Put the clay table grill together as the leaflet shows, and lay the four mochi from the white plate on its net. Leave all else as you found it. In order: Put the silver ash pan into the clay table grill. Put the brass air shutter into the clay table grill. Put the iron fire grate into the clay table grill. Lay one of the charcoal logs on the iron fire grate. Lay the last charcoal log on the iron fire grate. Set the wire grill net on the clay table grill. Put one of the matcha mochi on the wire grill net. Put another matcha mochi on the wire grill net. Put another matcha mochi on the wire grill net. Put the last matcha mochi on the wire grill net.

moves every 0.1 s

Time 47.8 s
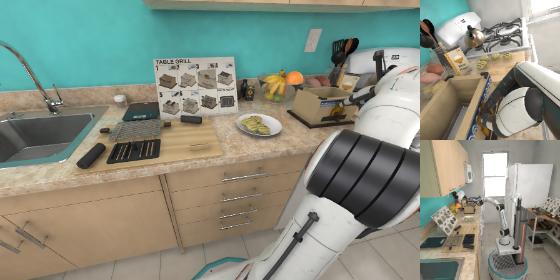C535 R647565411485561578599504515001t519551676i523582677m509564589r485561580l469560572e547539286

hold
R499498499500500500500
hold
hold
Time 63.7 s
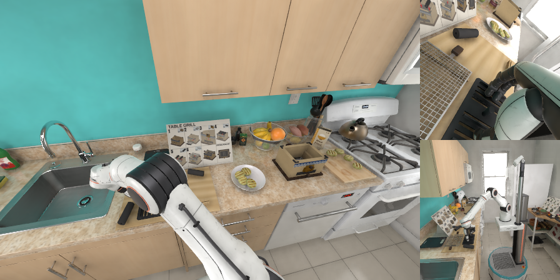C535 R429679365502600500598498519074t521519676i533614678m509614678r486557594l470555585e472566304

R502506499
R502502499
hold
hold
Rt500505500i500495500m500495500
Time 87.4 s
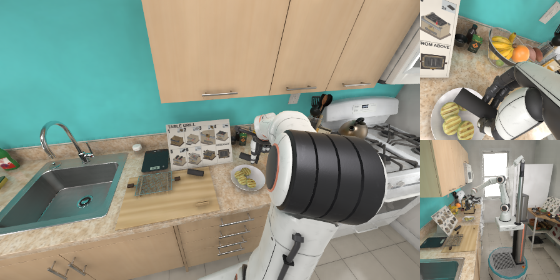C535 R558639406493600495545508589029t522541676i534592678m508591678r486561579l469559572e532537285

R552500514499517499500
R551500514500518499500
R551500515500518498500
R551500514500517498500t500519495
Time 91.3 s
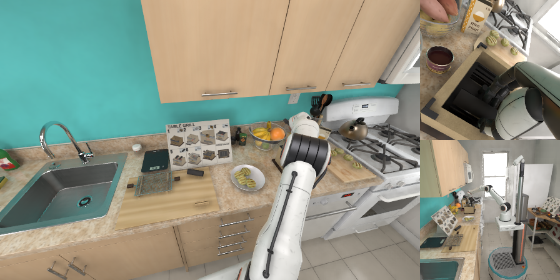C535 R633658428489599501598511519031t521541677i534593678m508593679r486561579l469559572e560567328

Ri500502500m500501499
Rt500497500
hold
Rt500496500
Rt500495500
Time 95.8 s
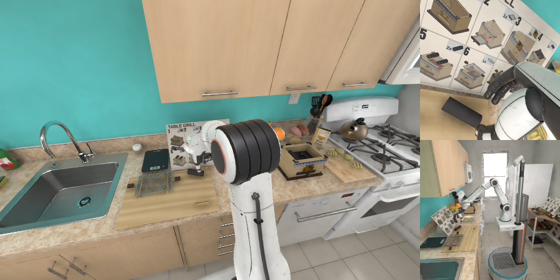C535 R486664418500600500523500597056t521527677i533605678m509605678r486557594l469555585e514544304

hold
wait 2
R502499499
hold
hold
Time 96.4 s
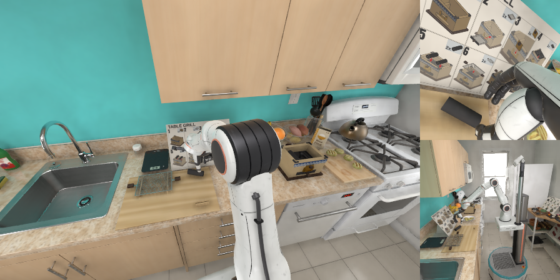C535 R486664418499600500524500597056t521527677i533605678m509605678r486557594l469555585e514544304

hold
R490503501500499500500t500506500i500496500m500496500
R477508503
R467512505500499499500t500502500i501500500m501500500
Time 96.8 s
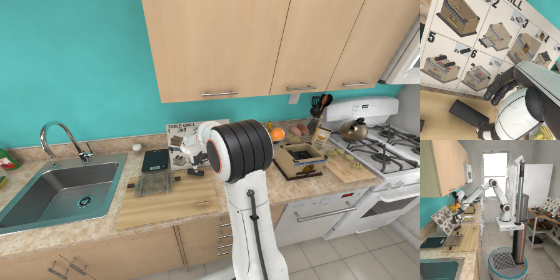C535 R479667420500600500523500597048t521532677i533601678m509601677r486557594l469555585e512545306

R466514505500499499500t500506499i500498500m500498500r500500498l501500499
R474517504t500501500r499500500l501500500
R487520501t500505499r500500499l501500499
R496521500t500498500r500500501l500500501
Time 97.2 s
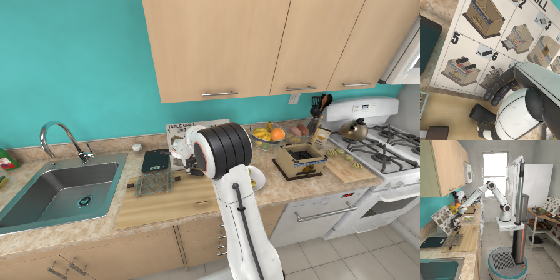C535 R470675421501600500522500598043t521535676i533600678m509600677r486557593l470555584e506550313

R500518499
R502511499
hold
hold
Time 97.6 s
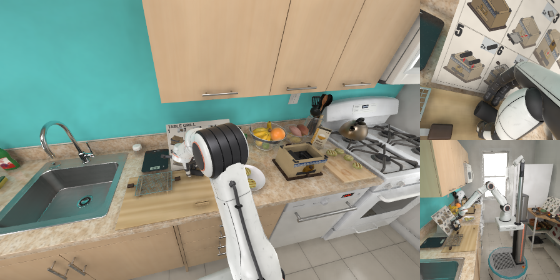C535 R470679421500600500522500598045t521533676i533600678m509600677r486557594l470555585e504552315

Rt500502500i500498500m500498500
Rt500504500i500496500m500496500
Ri500496500
Rt500503500i500496500m500496500
Rt500503500i500496500m500496500
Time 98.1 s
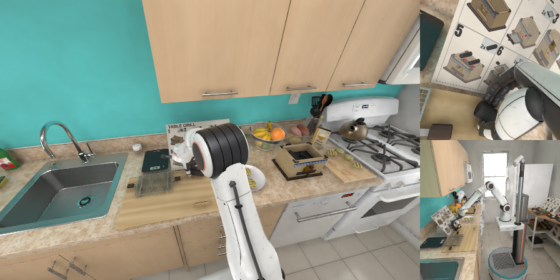C535 R470679421500600500522500598037t521537676i533596678m508596677r486557594l470555585e504552315

Ri500496500m500496500
Rt500503500i500496500m500496500
Rt500503500i500496500m500496500
Rt499500500i501500500m501500500
Rt500507499i500497499m500498499r500500498l501500498
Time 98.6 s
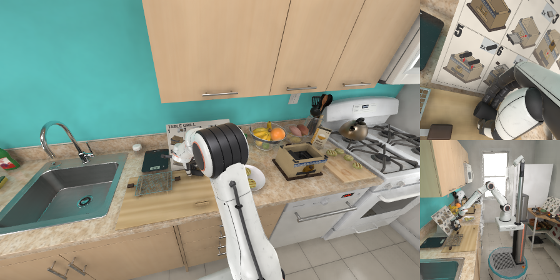C535 R470679421500600500522500598032t521538677i534592678m509592678r486557594l470555585e504552315

Rt501515496i499494498m500494497r500500496l501501496
Rt502520495i498491498m499492497r500500496
Rt502518495m500492497r500500496l501501496
Rt502518495i499490497m500490497r500500496l501501496
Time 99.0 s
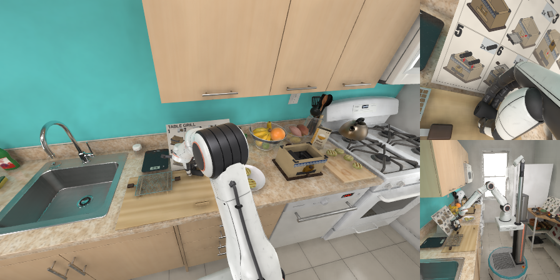C535 R470679421500600500522500598029t522541676i533591678m509591677r486557589l470556580e504552315

Rr500500496
Rr500501496l500501497
Rr500501496l500501497
R500497499
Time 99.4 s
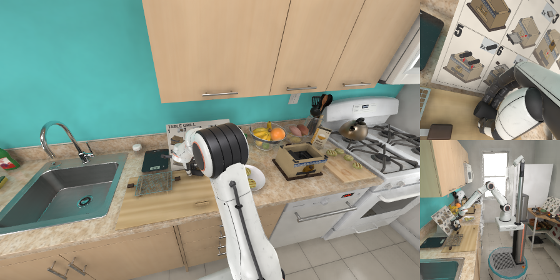C535 R470679421500600500522500598028t522541676i534590678m509591678r486558584l470558576e504552315

R501487499t502519495r499501496l500501497
R503475499500498500500
R509470499500494500500
R517472499499490500500r500502498l500501499
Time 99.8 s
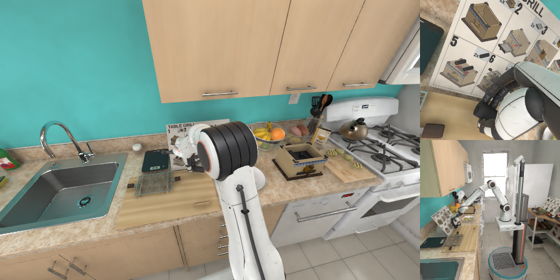C535 R471671421501600500518499598028t522541676i534590678m509591678r486558581l469559573e508549311

R524479498499486500500
R528485497498484500500
R526490498498485500500r499502499
R523491499499487501500
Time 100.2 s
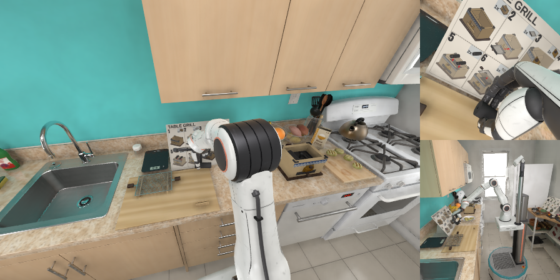C535 R482664420502600499496501600028t522541676i534590678m509591678r486560580l469560573e515544306

R521493498499488501500
R520492498499488500500
R520493498500489500500
R519493498500489500500
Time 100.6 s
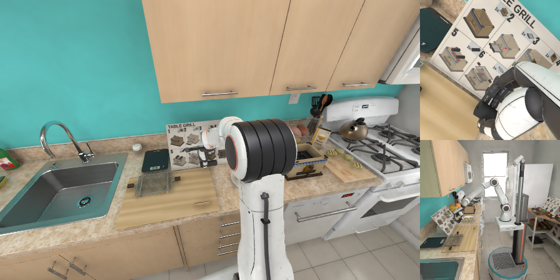C535 R491661420502600498476502597028t522541676i534590678m509591678r485561579l469560573e520543304

R521493497499488500500
R522492498499487500500
R523491498499486500500
R525490497499484500500
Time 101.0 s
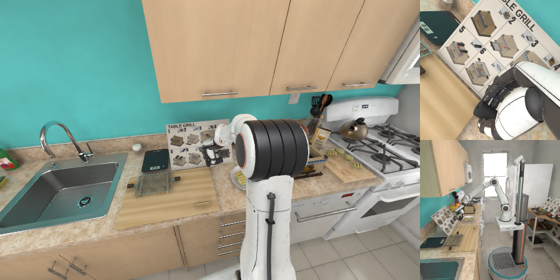C535 R499658419503600498459503591028t522541676i534590678m509591678r485561579l469560573e525542303

R528490497499482500500
R531490497499482500500
R531490497498482499500
R531489497498481499500
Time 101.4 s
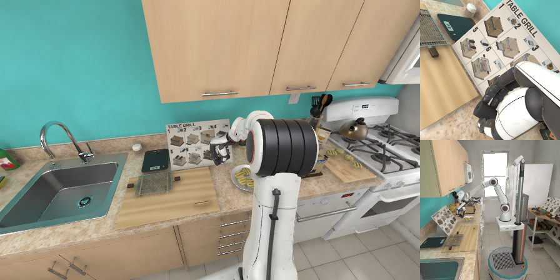C535 R513653418505600498433505574028t522541676i534590678m509591678r485561579l469560573e530543305

R531490496498481499500
R531491496499482499500
R530490497499482499500
R531490496498482499500
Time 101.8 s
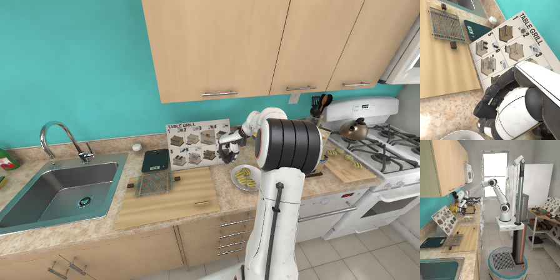C535 R527649418506600500415506553028t522541676i534590678m509591678r485561579l469560573e535545310

R531490496498481499500
R530491496498481499500
R530491496498482498500
R531491496498482498500
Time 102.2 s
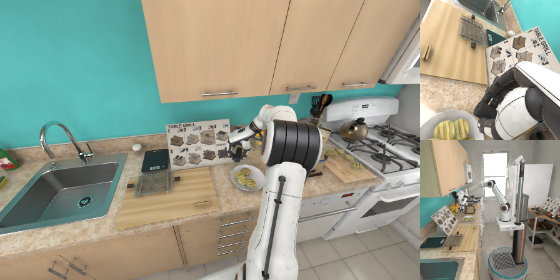C535 R540645416508600502404507527028t522541676i534590678m509591678r485561579l469560573e541550315

R531490496498482498500
R531491496498482498500
R530491496499482498500
R529491496499482498500
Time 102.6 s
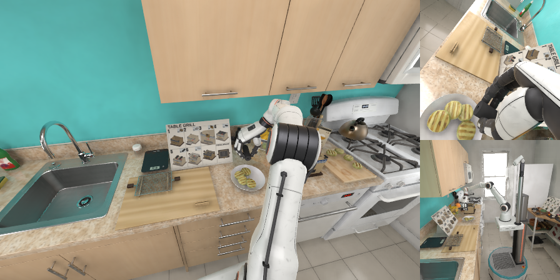C535 R553640416509600505400509499028t522541676i534590678m509591678r485561579l469560573e546555322

R527491496498484498500
R521494496498488498500
R514496497498492498500
R507498497498496498500
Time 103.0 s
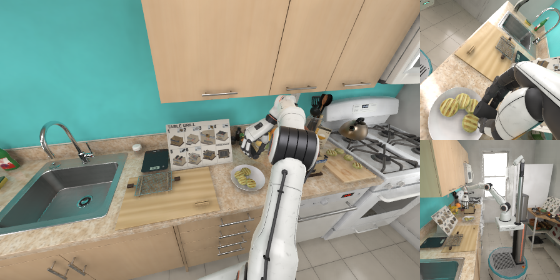C535 R561638415509599506402510483028t522541676i534590678m509591678r485561579l469560573e550560326

Rt503519495m499490496
hold
R500499499
hold
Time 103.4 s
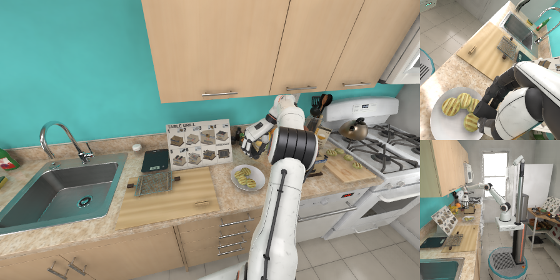C535 R561638415510599504402511482028t523541676i534591678m509590678r485561579l469560573e550561327

hold
B499495500
B498487500
B497477500
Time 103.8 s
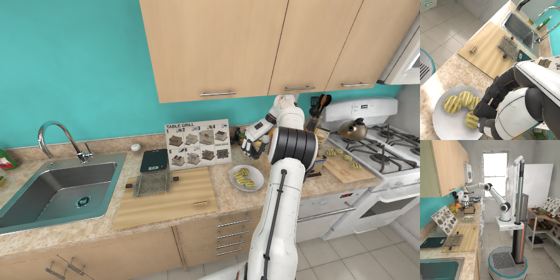C535 R561638415511599504402511483028t523541676i534591678m509590678r485561579l469560573e549561327

B497467500
B496458500
B494450500
B493445500
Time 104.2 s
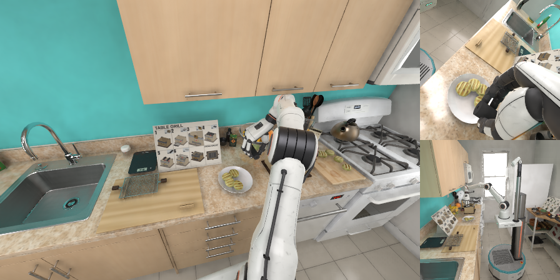C535 R561638415511599504402511483028t523541676i534591678m509590678r485561579l469560573e550561327

B493439499
B492436499
B492433500
B492433500
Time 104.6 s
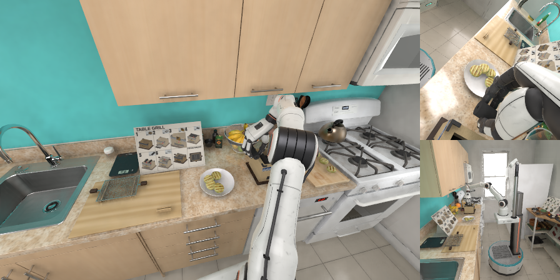C535 R561638415510599504402511483028t523541676i534591678m509590678r485561579l469560573e546561327

B492434500
B493437500
B493441499
B494446499
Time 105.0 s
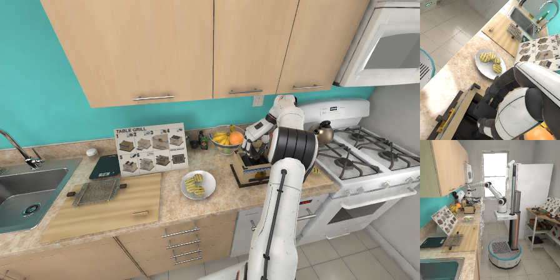C535 R561638415510599504402511483028t523541676i534591678m509590678r485561579l469560573e547561327

B495453500
B495461500
B496471500
B498481500
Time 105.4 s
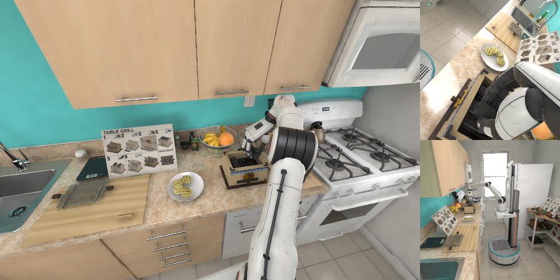C535 R561638415510599504402510483028t523541676i534591678m509590678r485561579l469560573e549561327

B499491500
hold
hold
hold
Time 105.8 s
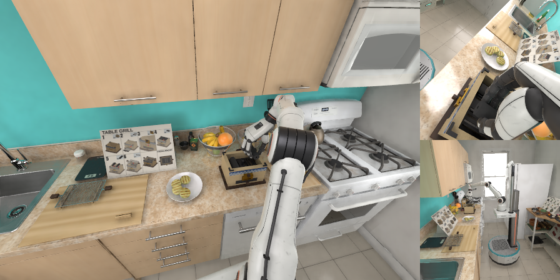C535 R561638415510599504402511483028t523541676i534591678m509590678r485561579l469560573e550561327

hold
R500508499500499500500
R499516499499498500500t501519495i498491498
R499521499
